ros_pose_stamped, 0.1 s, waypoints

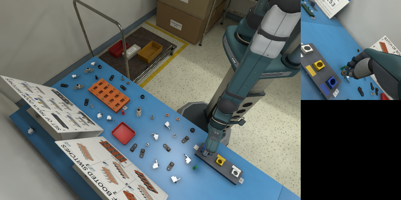R 327 453 110, 4 6 -100, 53 85 7, 0, tips 15 40 125, 24 52 125, 6 54 125. Base. Camera 609 645 870, -7 -53 -85, -99 10 2
pose: {position: {x: 0.3267, y: 0.4527, z: 0.1100}, orientation: {x: 0.275, y: 0.961, z: 0.032, w: 0.010}}
gripper: {position: 0.0000}
thumb: {thumb_x: 0.0147, thumb_y: 0.0401, thumb_z: 0.1247}
index: {index_x: 0.0242, index_y: 0.0520, index_z: 0.1253}
middle: {middle_x: 0.0061, middle_y: 0.0537, middle_z: 0.1255}
base: {forward: 0.0000, left: 0.0000, turn_left: 0.000}

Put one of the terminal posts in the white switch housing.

pose: {position: {x: 0.2231, y: 0.5270, z: 0.1086}, orientation: {x: 0.165, y: 0.986, z: 0.036, w: 0.002}}
gripper: {position: 0.0002}
thumb: {thumb_x: 0.0149, thumb_y: 0.0415, thumb_z: 0.1244}
index: {index_x: 0.0237, index_y: 0.0515, index_z: 0.1256}
middle: {middle_x: 0.0060, middle_y: 0.0530, middle_z: 0.1252}
